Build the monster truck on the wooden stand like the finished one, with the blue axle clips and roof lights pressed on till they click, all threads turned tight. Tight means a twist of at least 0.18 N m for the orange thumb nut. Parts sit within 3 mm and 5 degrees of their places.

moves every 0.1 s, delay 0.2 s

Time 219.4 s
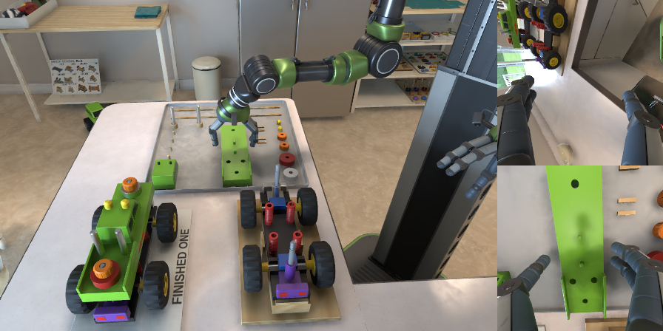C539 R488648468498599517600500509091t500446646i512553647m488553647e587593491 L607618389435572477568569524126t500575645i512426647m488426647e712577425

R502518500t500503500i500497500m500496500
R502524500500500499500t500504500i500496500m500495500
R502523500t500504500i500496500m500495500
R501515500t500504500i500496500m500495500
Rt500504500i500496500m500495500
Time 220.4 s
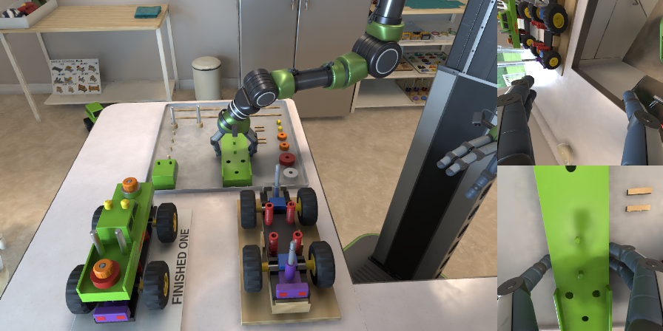C539 R489657467499599517600499509078t500452646i512547647m488547646e587593491 L607618389434572477568569524126t500575645i512426647m488426647e712577425

Rt500534493i500476497m500474497
Rt500532493i500476496
Rt500533493i500473496m500472496
Rt500532493
R501497501
R501486501500501501500
R501471501500502501500
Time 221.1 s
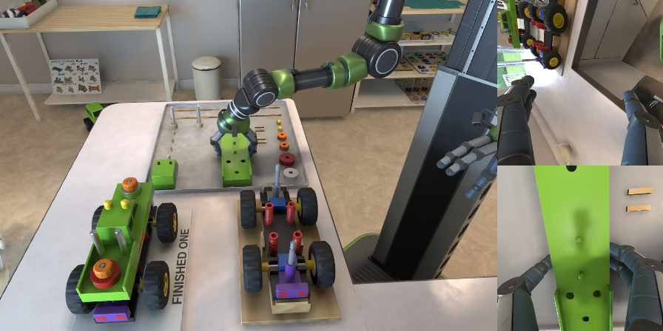C539 R489657467499599517600499509074t500455645i512545647m488545647e587593491 L607618389435572477568569524126t500575645i512426647m488426647e712577425

R500453500499503500500
R501440500499504500500
R501433499500505500500
R503432496500505500500
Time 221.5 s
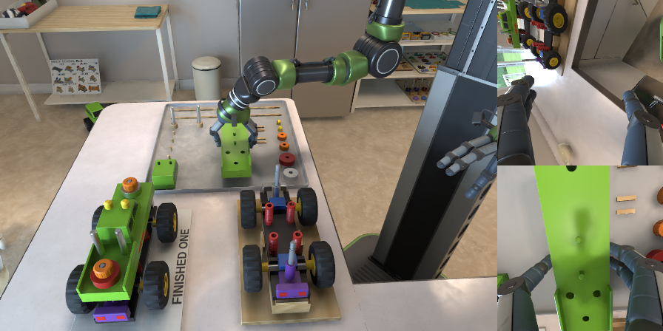C539 R489644467499599516600500506074t500455645i512546647m488545647e587593491 L607618389435572477568569524126t500575645i512426647m488426647e712577425

R506436485500504500500
R510443472500503499500
R514457456
R518471446
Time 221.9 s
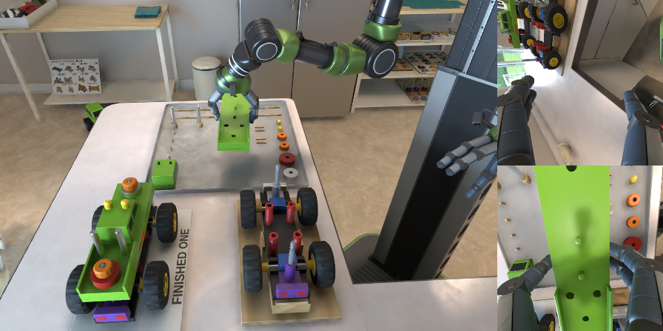C539 R490624465499599516600500501073t500455645i512546647m488545647e584593490 L607618389435572477568569524126t500575645i512426647m488426647e712577425

R521483439500499500500
R522489437
R522492436500498500500
R521492436
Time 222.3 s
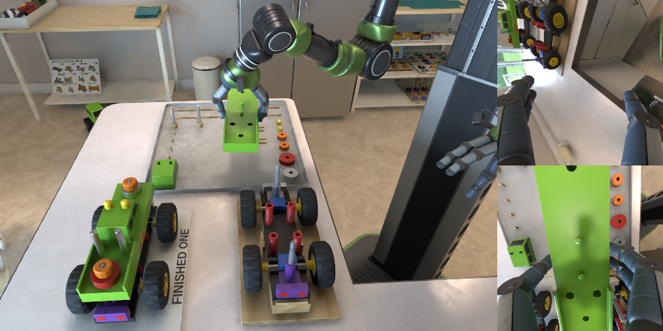C539 R496614446500599517600500501073t500455645i512546647m488545647e579592484 L607618389435572477568569524126t500575645i512426647m488426647e712577425

R521492436500498500500
R522493437
R522493437499498500500
R522493437499498500500
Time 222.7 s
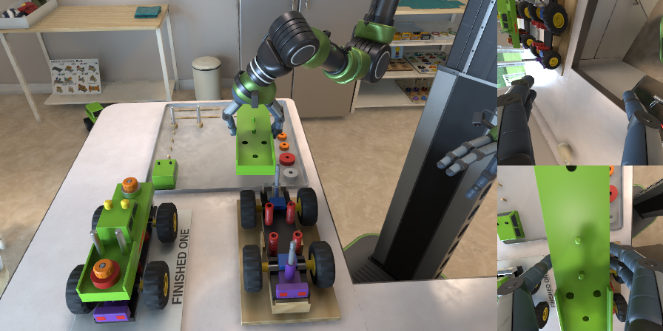C539 R503611423499599517600500502073t500455645i512546647m488545647e575590475 L607618389435572477568569524126t500575645i512426647m488426647e712577425

R522492437
R522492437499498500500
R521495438
R520500441499498499500
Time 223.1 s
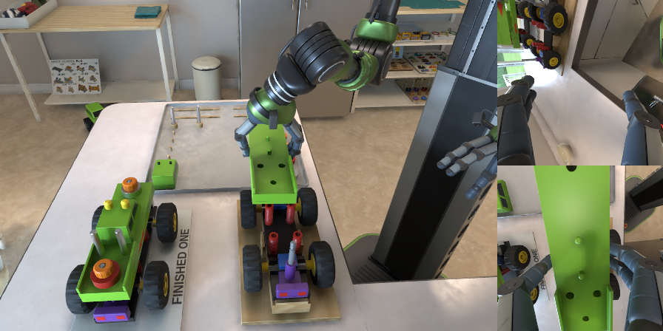C539 R511609400499599517600500505073t500455645i512546647m488545647e572586462 L607618389435572477568569524126t500575645i512426647m488426647e712577425

R515511456
R510519474500499500500
R505518491
hold
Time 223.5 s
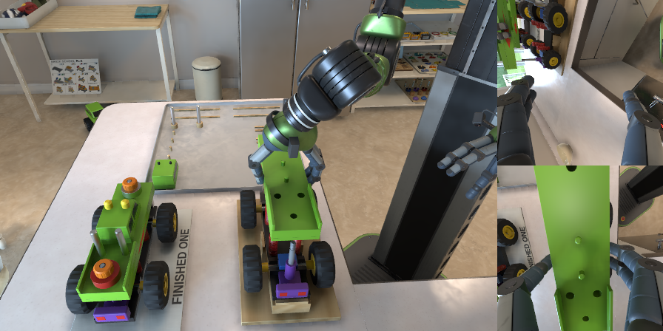C539 R517611381499599517600500506073t500455645i512546647m488545647e571580449 L607618388435572477568569524126t500575645i512426647m488426647e712577425

hold
hold
R500499501499500500500
hold
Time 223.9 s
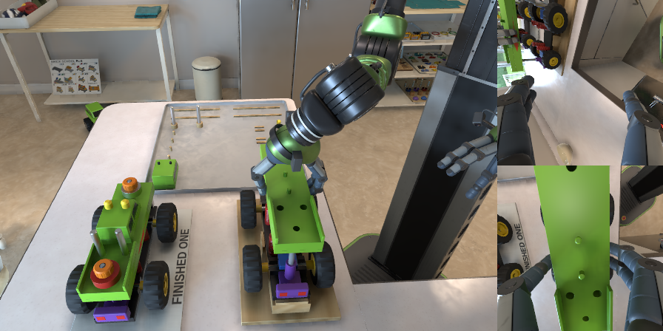C539 R518615380499599517600500507073t500455645i512546647m488545647e571579448 L607618389434572477568569524126t500575645i512426647m488426647e712577425

hold
hold
hold
hold
hold
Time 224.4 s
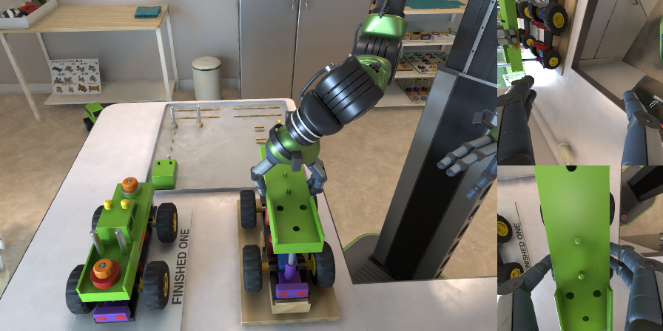C539 R518615379499599516600500507073t500455645i512546647m488545647e571579448 L607618388434572477568569524126t500575645i512426647m488426647e712577425

R500498502
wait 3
R499500501500500499500
R499502500
R498503499500500499500
R499503500500500499500
R500505500
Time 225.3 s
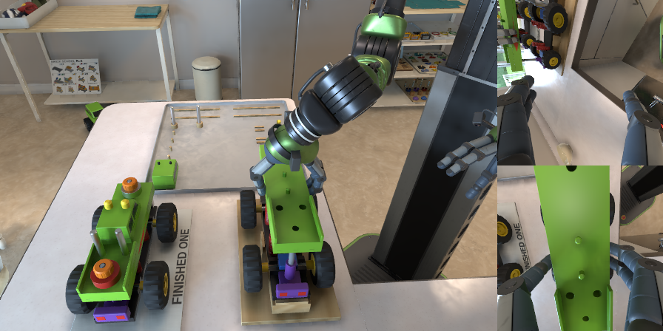C539 R518615380500599517600499507073t500455645i512546647m488545647e571579448 L607618388434572477568569524126t500575645i512426647m488426647e712577425

R501508501
hold
hold
hold
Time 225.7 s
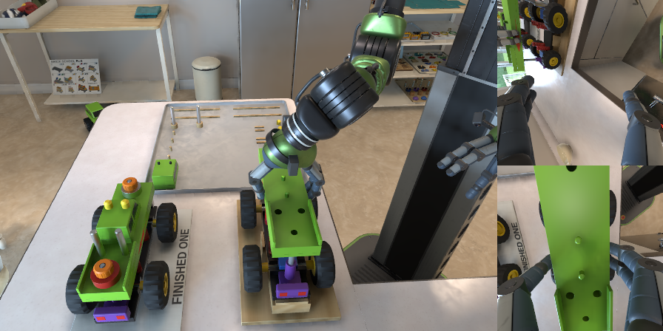C539 R517618379500599517600498507073t500455645i512546647m488545647e571579448 L607618388434572477568569524126t500575645i512426647m488426647e712577425

R500499501
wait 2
R500503501
R500507501
R500510501
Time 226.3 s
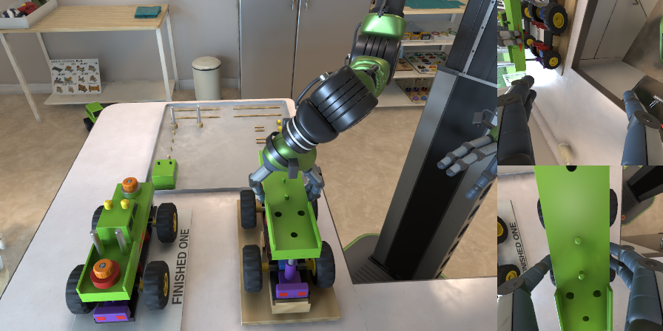C539 R517618379500599517600498507073t500455645i512546647m488545647e571579448 L607618388434572477568569524126t500575645i512426647m488426647e712577425

R500509501
R501506502
hold
hold
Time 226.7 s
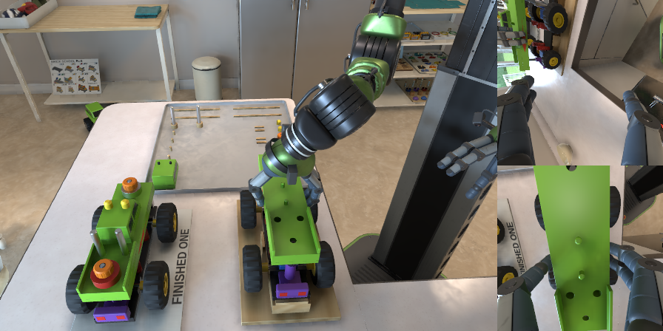C539 R517622379500599517600498507073t500455645i512546647m488545647e571579448 L607618388434572477568569524126t500575645i512426647m488426647e712577425

hold
hold
R501499500
hold
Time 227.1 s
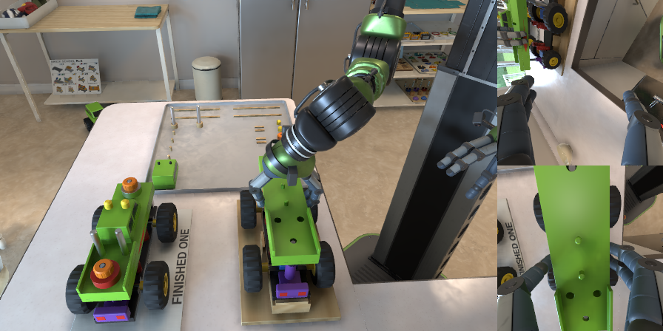C539 R517622379500599517600498507073t500455645i512546647m488545647e571580448 L607618388434572477568569524126t500575645i512426647m488426647e712577425

hold
hold
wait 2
R500506502
R500514502
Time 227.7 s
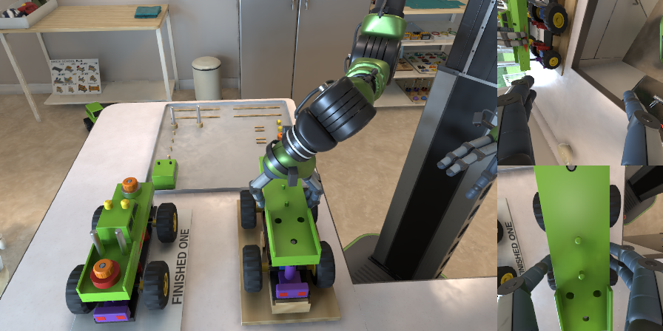C539 R517622379500599517600498507073t500455645i512546647m488545647e571579448 L607618388434572477568569524126t500575645i512426647m488426647e712577425

R500520502
R500520502
R500516502
R500511502
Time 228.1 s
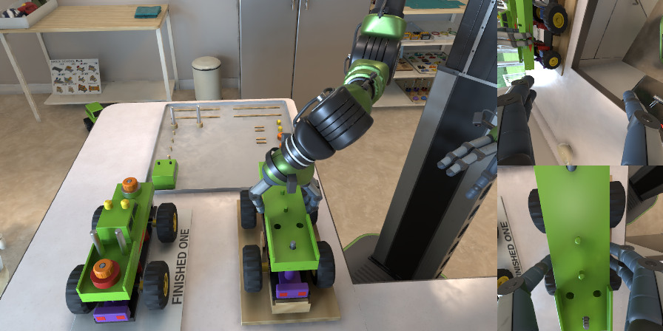C539 R517627379501599517600498507073t500455645i512546647m488545647e571580449 L607618388434572477568569524126t500575645i512426647m488426647e712577425

R501506501
R501502501
hold
hold
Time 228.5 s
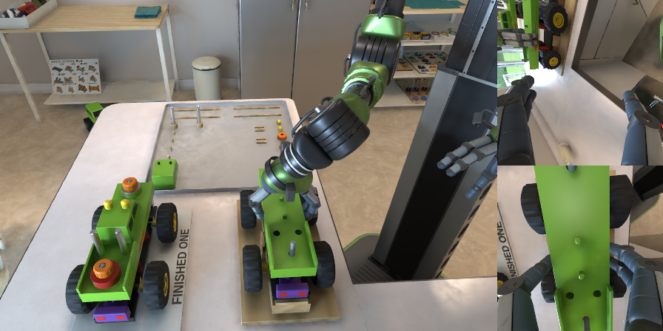C539 R517631379500599517600498507073t500455645i512546647m488545647e571580449 L607618388434572477568569524126t500575645i512426647m488426647e712577425

R500499502t500524496i500480497m500479497
Rt500508500i500493500m500493500
Rt500499500i500501500m500501500
Rt500498500i500502500m500502500
Rt500497500i500503500m500503500
R500497502t500497500i500504500m500504500
R499486503t500495500i500504500m500504500
R496474505499500501500t500505501i500496500m500495500
R485468514i500496500m500495500
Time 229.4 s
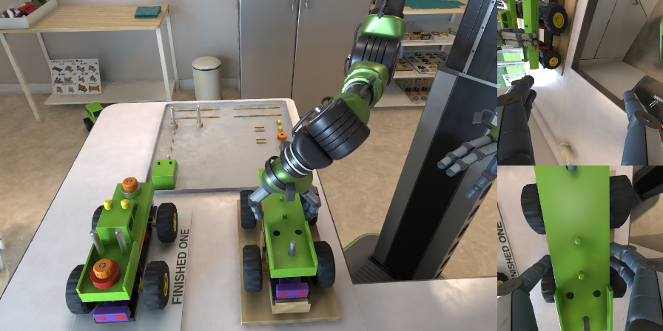C539 R517631379500599517600498507081t500451645i512549647m488549647e571580449 L607618388434572477568569524126t500575645i512426647m488426647e712577425

R471471525498500500500t500505500i500496500m500495500
R459482535497500500500t500504500i500495500m500495500
R452493541497500500500
R449501544497500500500t500503500i500498500m500498500
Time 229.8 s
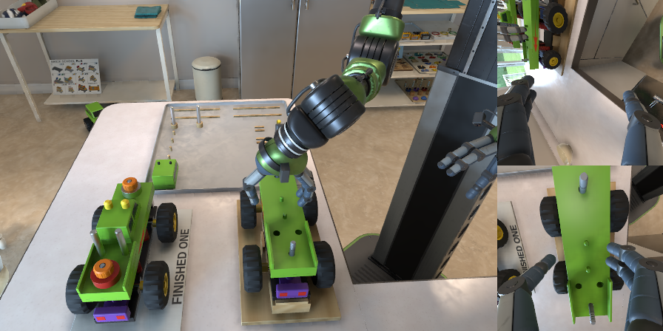C539 R513622383500599515600499507075t500455646i512547647m488546647e570581451 L607618388434572477568569524126t500575645i512426647m488426647e712577425

R449503544497500500500t500513498i500492499m500491499
R449503543497500500500t500500499i500498500m500499500
R449504543497500501500t500497500
R449504543497500501500
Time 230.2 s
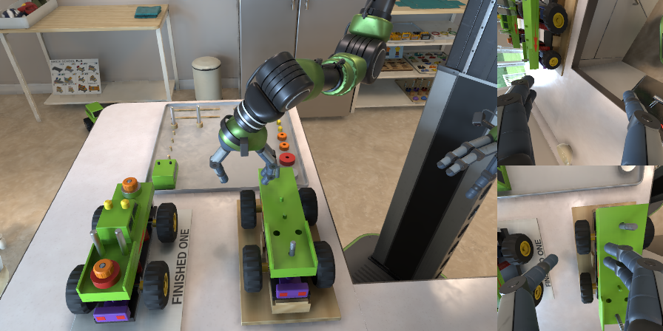C539 R495621397500599512600499507065t500460645i512542647m488541646e565583459 L607618389434572477568569524126t500575645i512426647m488426647e712577425

R450504543496500501500
R450503543
R449503543497500501500
R449503543497500501500
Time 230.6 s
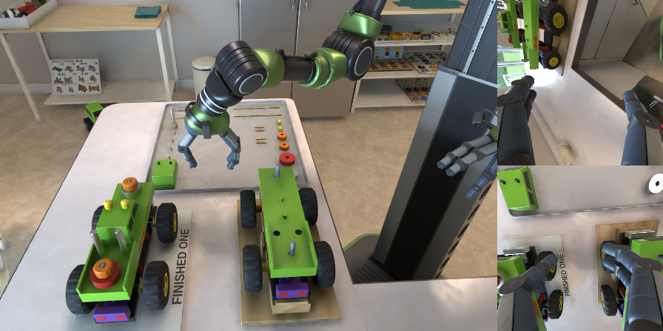C539 R474623414500600507600499507067t500457645i512541647m488541647e557582466 L607618389434572477568569524126t500575645i512426647m488426647e712577425

R450505543496500501500
R451510542496500501500
R453517539
R461530533498500501500
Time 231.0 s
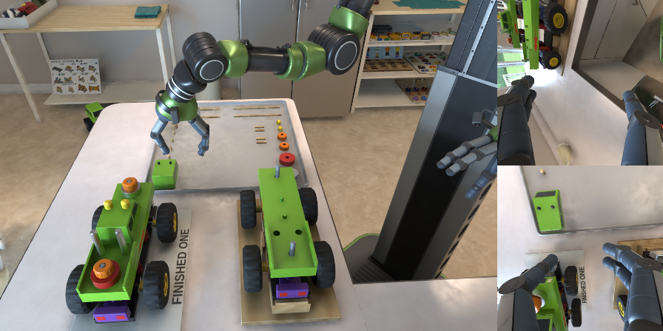C539 R458624426500600504600500507067t500457645i512541647m488541647e550580469 L607618389434572477568569524126t500575645i512426647m488426647e712577425

R471542525498500501500
R484545515
R493538507
R499523502
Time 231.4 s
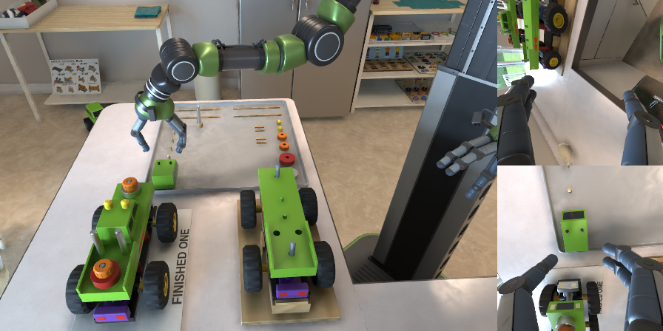C539 R443634439500600500600500507067t500457645i512541647m488541647e541576472 L607618389435572477568569524126t500575645i512426647m488426647e712577425

hold
R502502500
hold
hold
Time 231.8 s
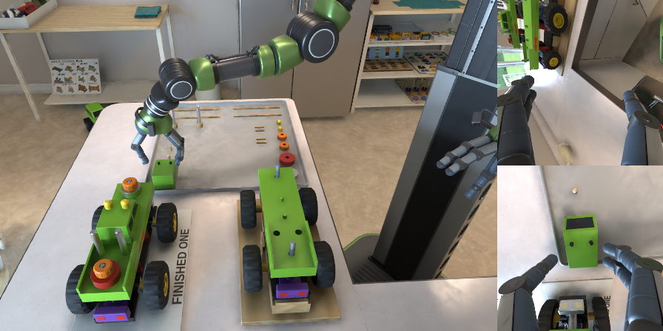C539 R441644440500600500600500507067t500457645i512541647m488541647e539574472 L607618389435572477568569524126t500575645i512426647m488426647e712577425

hold
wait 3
R501499499
hold
R501498499
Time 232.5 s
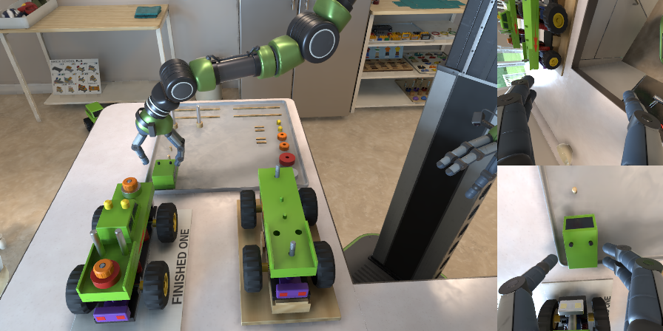C539 R441644440499600500600501507067t500457645i512541647m488541647e539575473 L607618389435572477568569524126t500575645i512426647m488426647e712577425

hold
hold
hold
R503509501500501499500
